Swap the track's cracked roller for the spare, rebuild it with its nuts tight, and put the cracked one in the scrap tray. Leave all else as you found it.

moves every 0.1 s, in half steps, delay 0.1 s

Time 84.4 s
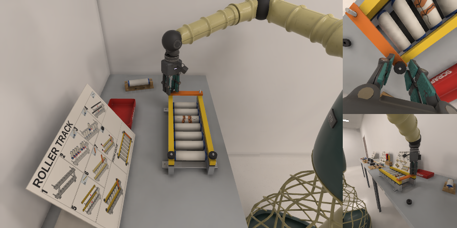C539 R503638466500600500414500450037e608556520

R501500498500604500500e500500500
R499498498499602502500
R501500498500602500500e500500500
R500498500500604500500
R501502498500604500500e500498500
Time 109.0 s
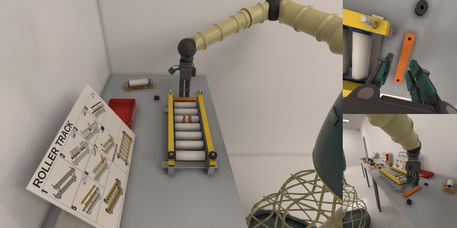C539 R520651480500600500503500600042e625558527

R489448414500518500500e461480485
R487460407498518499500e450484480
R485470404498518499500e443484475
R485476400500516500500e437484472
R484484396500516500500e434488469
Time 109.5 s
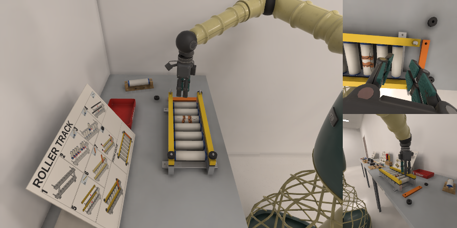C539 R517635456500600500521500598042e614551523

R484486396498518499500e433492466
R485490398498518499500e432492462
R485492398498516499500e432492460
R485496398498516499500e430496455
R485496398500518500500e429494451
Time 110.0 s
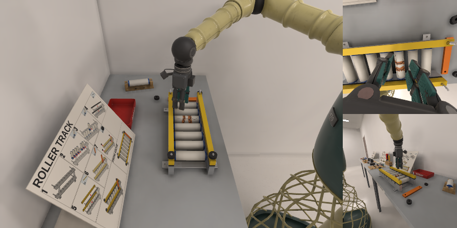C539 R513632428501600500536500593042e595548512

R485500398500518500500e431496449
R486500396498516501500e432500446
R485500398498516501500e435500444
R485500398500518500500e434500440
R485498398500518500500e434500433
